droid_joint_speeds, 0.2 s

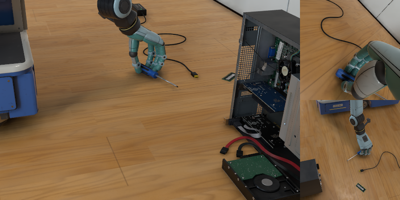R joints -101 84 63 13 161 17 -169, 93 631 20, 0 0 -100, -34 94 0, 21, tips 18 37 147, 25 75 149, 5 76 148, -15 74 145, -33 73 130. Camera 1283 237 573, -83 29 -47, 32 95 3

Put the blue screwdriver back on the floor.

[0.00, 0.00, 0.00, 0.00, 0.00, 0.00, 0.00, 0.81, 0.000, -0.055, 0.015, 0.000, 0.040, 0.010, 0.000, 0.016, 0.005, -0.002, 0.012, -0.001, 0.000, 0.005, 0.000]
